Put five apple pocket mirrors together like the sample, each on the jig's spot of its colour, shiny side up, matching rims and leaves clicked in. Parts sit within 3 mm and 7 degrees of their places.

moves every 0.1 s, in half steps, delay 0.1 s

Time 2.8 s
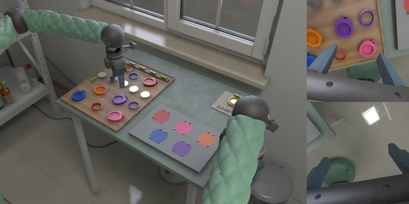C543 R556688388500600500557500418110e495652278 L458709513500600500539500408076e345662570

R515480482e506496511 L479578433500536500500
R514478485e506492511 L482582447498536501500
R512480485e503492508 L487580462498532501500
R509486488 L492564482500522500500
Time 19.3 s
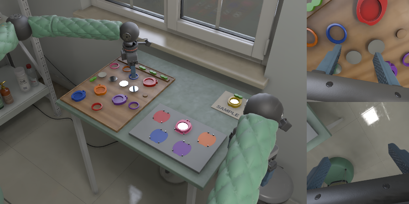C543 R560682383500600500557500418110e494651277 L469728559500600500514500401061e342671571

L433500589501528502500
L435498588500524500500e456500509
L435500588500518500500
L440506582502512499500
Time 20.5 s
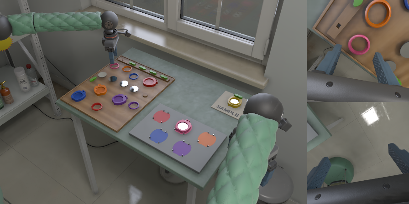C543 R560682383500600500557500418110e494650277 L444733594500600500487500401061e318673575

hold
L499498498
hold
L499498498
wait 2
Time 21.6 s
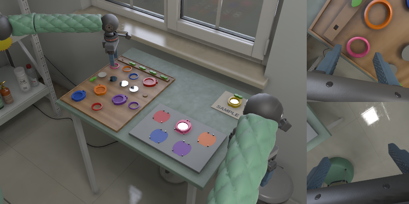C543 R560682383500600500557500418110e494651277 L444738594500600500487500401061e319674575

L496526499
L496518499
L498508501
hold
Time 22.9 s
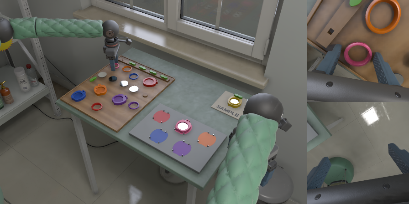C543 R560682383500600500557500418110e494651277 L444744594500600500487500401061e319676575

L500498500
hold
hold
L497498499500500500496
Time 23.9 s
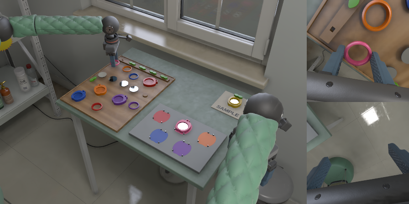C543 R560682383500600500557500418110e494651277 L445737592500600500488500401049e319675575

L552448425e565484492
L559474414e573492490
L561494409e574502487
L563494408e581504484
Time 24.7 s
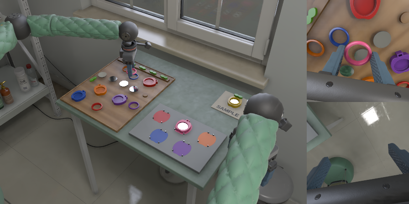C543 R561682383500600500557500418110e494651278 L471728556499600500488500401049e342670571

L562498411e589504469
L563498408e590500467
L561496409
L561498409
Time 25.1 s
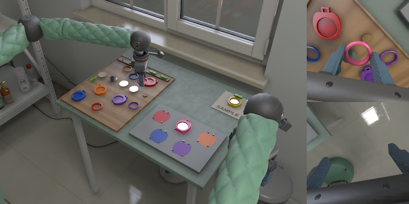C543 R560682383500600500557500418110e494651278 L485728537500600500487500401049e358670566

L561496409
L561498409e590506449
L561498409e592500447
L563494408
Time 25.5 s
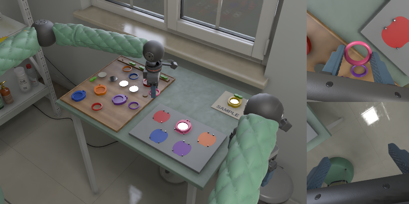C543 R561682383500600500557500418110e494651278 L498728517500600500487500401049e375671557

L561498409
L562494411
L560500409e586504430
L560502409
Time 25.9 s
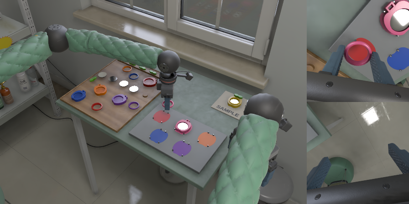C543 R561682383500600500557500418110e494652278 L512728498500600500487500401049e392671546

L559508414
L550522425
L532528453
L514528478
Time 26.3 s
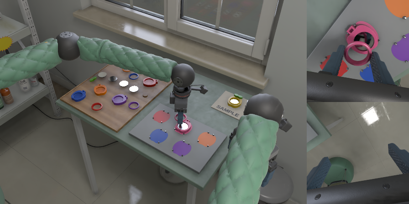C543 R561682383500600500557500418110e494652278 L524732481500600500487500401049e406672533

L501514496
hold
L497496499
hold
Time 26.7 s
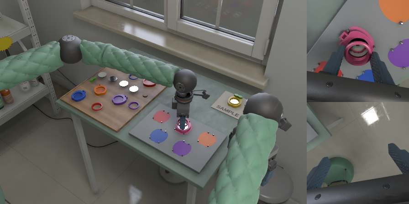C543 R560682383500600500557500418110e494651278 L525735479500600500487500401049e408675530

L498500501
L498508501
L496518501
L496520501
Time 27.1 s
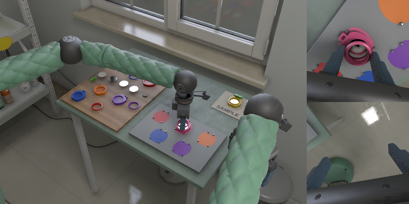C543 R561682383500600500557500418110e494652278 L525737479500600500487500401049e408676530

L498514501
hold
hold
hold
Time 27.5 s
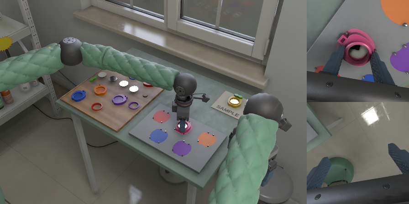C543 R560682383500600500557500418110e494651278 L525739479500600500487500401049e408677530

L498498501
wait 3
L496496501
hold
hold
L497496499
L497496499500500500510
L497496499500500500507
hold
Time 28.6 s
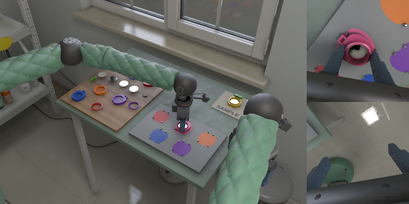C543 R560682383500600500557500418110e494652278 L525739479500600500487500401049e408677530

hold
hold
L498492501
L498486501
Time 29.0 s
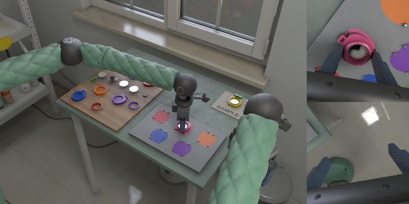C543 R560682383500600500557500418110e494652278 L525739479500600500487500401056e408677530

L500486500
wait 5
L496496501
hold
L496496501
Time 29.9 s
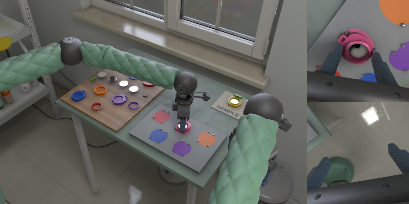C543 R560682383500600500557500418110e494652278 L525737479500600500487500401056e408677529

hold
hold
L497496499500500500480
hold
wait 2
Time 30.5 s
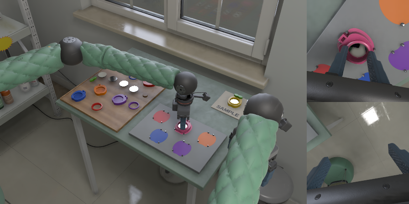C543 R560682383500600500557500418110e494652278 L525737479500600500487500401036e408677529

hold
L496502501
L496508501
L496516501
L498526501
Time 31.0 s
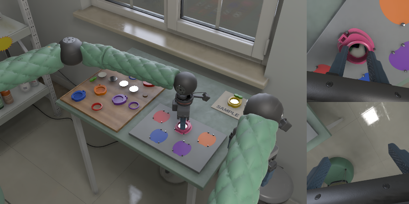C543 R560682383500600500557500418110e494651278 L525738479500600500487500401036e408677530

L498530501
L498530501
hold
hold
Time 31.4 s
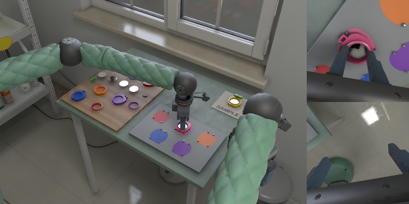C543 R560682383500600500557500418110e494651278 L525738479500600500487500401036e409678529

L496526501
L496512501
L496496501
L496494499
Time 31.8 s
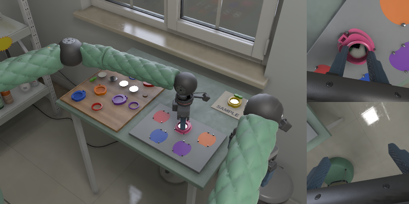C543 R561683383500600500557500418110e494652278 L525738479500600500488500401036e409678529

L496494499
hold
hold
hold
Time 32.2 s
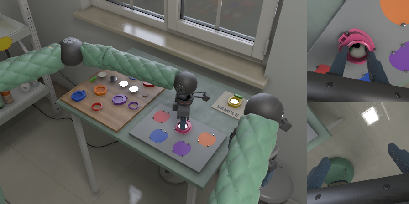C543 R561682383500600500557500418110e494652278 L525737479500600500487500401036e408677530

hold
L496472512500500500522e504488494
L492450530500498500500
L486446564500490500500
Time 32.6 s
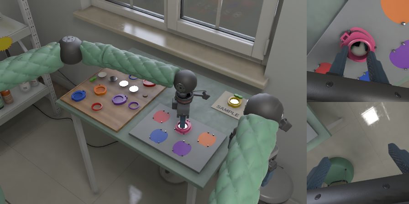C543 R561683383500600500557500418110e494652278 L525734481500600500488500401036e408676530

L478462590500480500500
L476482608500466500500e470500529
L477494610500458500500e472502529
Re509510514 L477498610500454500500e473504526
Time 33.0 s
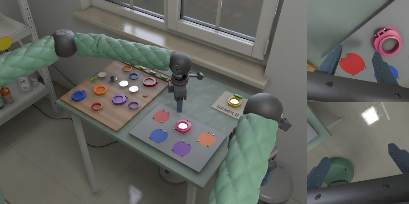C543 R560682383500600500557500418110e494652278 L521728500500600500506500400058e401672538

L477500610500452500500e474510524
Re506492513 L477492612500452500500
L476498608500454500500
L475496610502454499500
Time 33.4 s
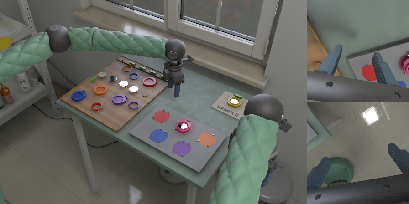C543 R561682383500600500557500418110e494653278 L517728524499600500540500408058e392671545

L474500613502452499500
L477498610500452500500
L479498609500454500500
L479506603502462499500e496508501
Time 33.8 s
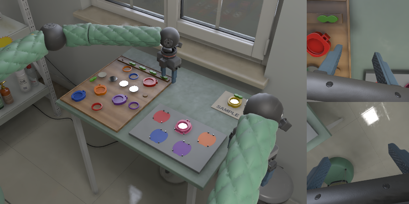C543 R560682383500600500557500418110e494652278 L512728547500600500569500428058e385672550

L480516588502474499500
L486522562499486498500
L492522532499494498500
L495514510
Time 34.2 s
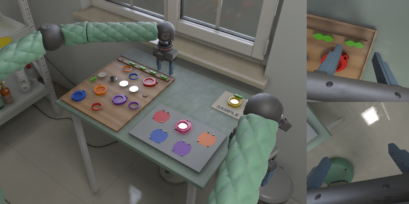C543 R560682383500600500557500418110e494652278 L509732564500600499580499440058e382674553

hold
hold
hold
L494506500
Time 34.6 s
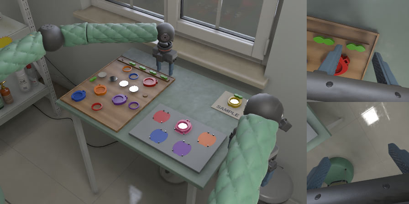C543 R560682383500600500557500418110e494652278 L509734564500600500581500441058e382675553

L492516501500502500500
L492524501
L494528500
L496524499
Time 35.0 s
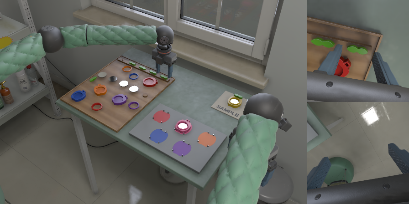C543 R560682383500600500557500418110e494652278 L508738564500600500580500440058e381677554

L496518499
L496508501
hold
hold
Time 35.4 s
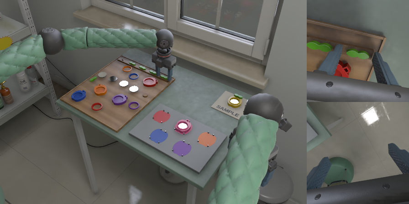C543 R560682383500600500557500418110e494652278 L508742564500600500580500440058e381679554

L497496499
hold
hold
L498498501500500500475
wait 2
L496496499
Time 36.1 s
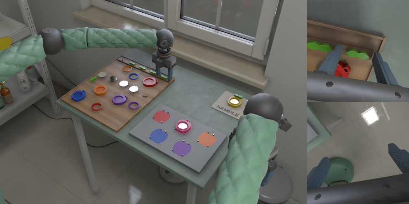C543 R560682383500600500557500418110e494652278 L508742564500600500580500440052e381679553

hold
hold
hold
L498496501500500500490
hold
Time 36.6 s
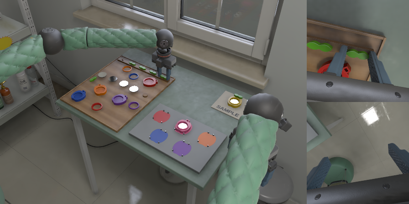C543 R560682383500600500557500418110e494652278 L508742564500600500580500440040e381679554

L497498499
hold
hold
hold
L498470494e519490487
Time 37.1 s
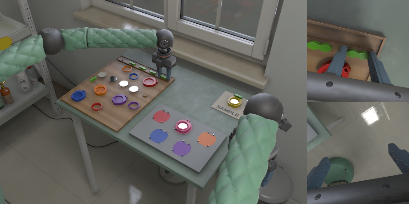C543 R560682383500600500557500418110e494652278 L508742564500600500580500440040e381679553

L501442485e519474487
L510428456
L517440428
L525460407
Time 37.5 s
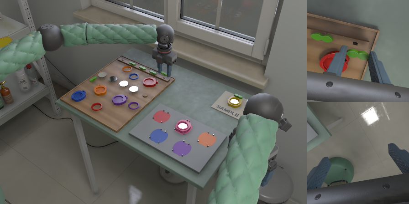C543 R560682383500600500557500418110e494652277 L509733560500600500580500440040e381674553

L529480401e549498464
L528494397e553500463
L527496395
L527498395
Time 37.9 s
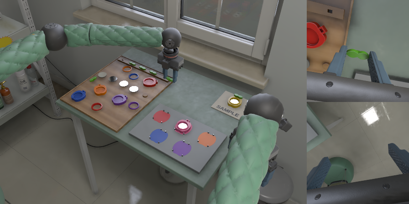C543 R561682383500600500557500418110e494652278 L515728540500600500580500440040e388671549

L528496397
L528498397e557506451
L529496395
L529496395
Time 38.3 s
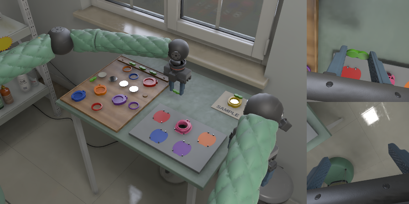C543 R560682383500600500557500418110e494652278 L522728517500600500580500440040e397672542

L526500398
L524502405e556510440
L521504414e549508445
L516510435
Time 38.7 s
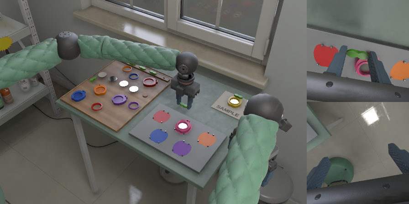C543 R561682383500600500557500418110e494652278 L528728496500600500580500440040e406672532

L507518466
L504506488
hold
L496496499
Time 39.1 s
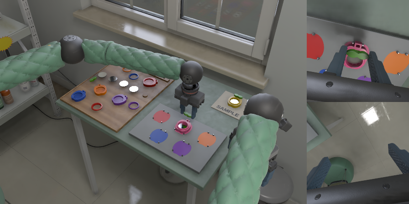C543 R561682383500600500557500418110e494652278 L531731486500600500580500440040e410674528

hold
hold
L498504501500504500500
L498510501
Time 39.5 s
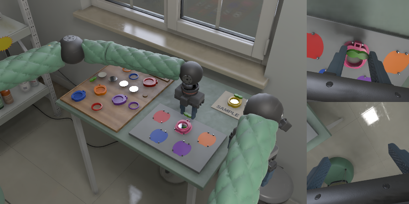C543 R560682383500600500557500418110e494652278 L531731486500600500580500440040e410674528

L496518501
L496520501500502500500
L496520501
L498512501
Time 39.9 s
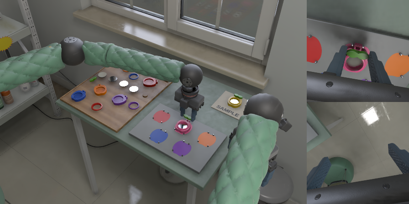C543 R561682383500600500557500418110e494652278 L531735486500600500579500438040e410676527

L497510499
L497508499
L496506499
L496500501
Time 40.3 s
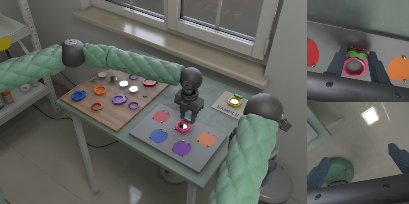C543 R560682383500600500557500418110e494652278 L531738486500600500578500438040e410678527

hold
hold
L498508501
L498516501
L498522501
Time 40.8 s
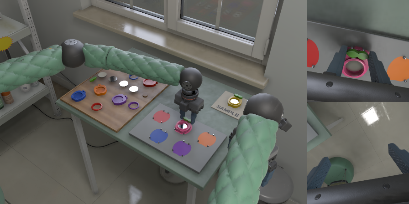C543 R560682383500600500557500418110e494652278 L531738486500600500578500438040e410678527

L498528501e513516483
hold
L498524501
L497512499500498500500
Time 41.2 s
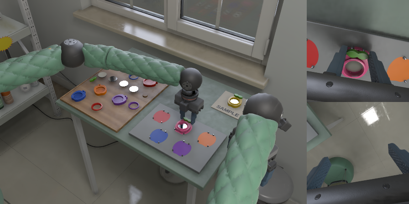C543 R560682383500600500557500418110e494651278 L531739486500600500578500438040e411678527

L497500499500496500500
L497498499
hold
L496498499
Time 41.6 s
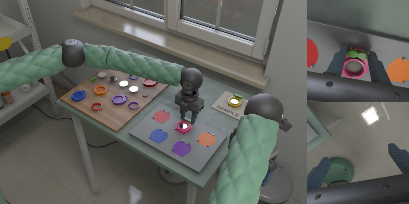C543 R561683383500600500557500418110e494652278 L531739486499600500579501439040e411678527

hold
L496498499499500498535
hold
hold
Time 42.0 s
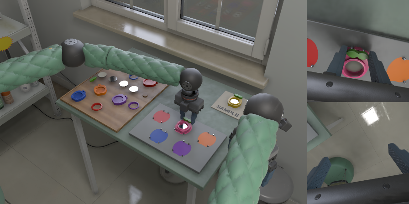C543 R561682383500600500557500418110e494651278 L531739486500600500579500439040e410678527

L498496501
hold
hold
L496492499
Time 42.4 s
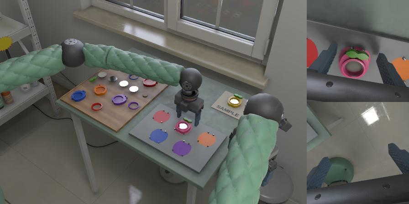C543 R561682383500600500557500418110e494651278 L531739486500600500579500439075e410678528

L489470504
L477448512
L447444529500504500500e473480533
L420454543500508500500e448484556
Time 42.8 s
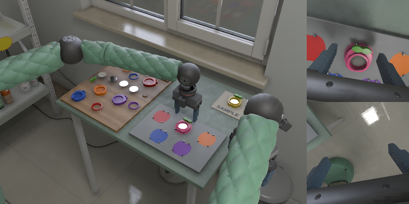C543 R561682383500600500557500418110e494651278 L528732488500600500579500439075e408675530

L403472551500514500500e436492565
L398490553500518500500
L396496555498520501500
L398498553499518503500
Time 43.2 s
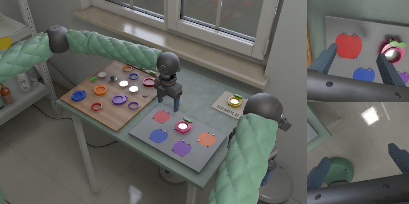C543 R560682383500600500557500418110e494652278 L508728498501600501572500431075e392672545

L396498553501518502500e418504556
Re506500513 L396498553500520500500e416502550
L400498554498520501500e418508545
Re506496511 L400498554499520503500e415506540
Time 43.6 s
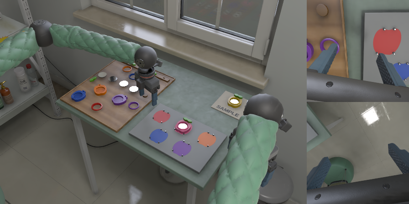C543 R560682383500600500557500418110e494652278 L487727510501600500562500422075e372672559

L396502555501518502500e412510539
Re507508514 L398502553500518500500e408510534
L403504551500516500500e413508530
L413520543499512503500e426514524
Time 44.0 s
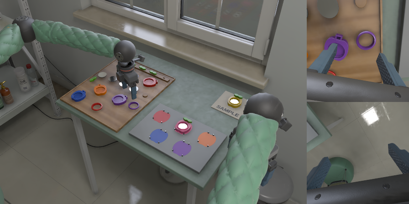C543 R560682383500600500557500418110e494651278 L466728521501600500551500414075e351672568

Re506502513 L443522530
L471524514e484520503
L489512504e498512501
L492510501500500500500e508516497
